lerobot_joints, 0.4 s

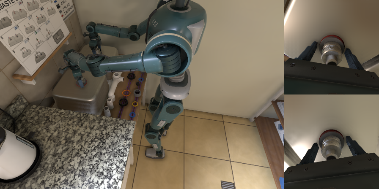R joints 45 10 -11 53 16 -97 6, 577 -270 152, -1 1 -100, -5 -100 -1, 81. L joints 73 1 -97 37 86 -72 68, 579 50 151, -1 -1 -100, 50 -87 1, 81. Torso joints 494. Base. Camera 73 738 927, 9 -64 -77, -99 -16 2
{"right_j1.pos": 44.9, "right_j2.pos": 10.2, "right_j3.pos": -11.2, "right_j4.pos": 52.7, "right_j5.pos": 15.8, "right_j6.pos": -97.0, "right_j7.pos": 5.8, "right_grip.pos": 73, "left_j1.pos": 72.8, "left_j2.pos": 0.7, "left_j3.pos": -97.4, "left_j4.pos": 36.9, "left_j5.pos": 86.4, "left_j6.pos": -71.9, "left_j7.pos": 67.6, "left_grip.pos": 74, "t1.pos": 493.7, "forward.pos": 0.0, "left.pos": 0.0, "turn_left.pos": 0.0}

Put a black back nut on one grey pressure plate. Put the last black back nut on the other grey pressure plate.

{"right_j1.pos": 43.0, "right_j2.pos": 11.9, "right_j3.pos": -9.2, "right_j4.pos": 63.4, "right_j5.pos": 18.1, "right_j6.pos": -104.8, "right_j7.pos": 5.6, "right_grip.pos": 73, "left_j1.pos": 76.7, "left_j2.pos": 6.3, "left_j3.pos": -98.9, "left_j4.pos": 51.3, "left_j5.pos": 87.0, "left_j6.pos": -73.6, "left_j7.pos": 75.6, "left_grip.pos": 74, "t1.pos": 493.1, "forward.pos": 0.0, "left.pos": 0.0, "turn_left.pos": 0.0}
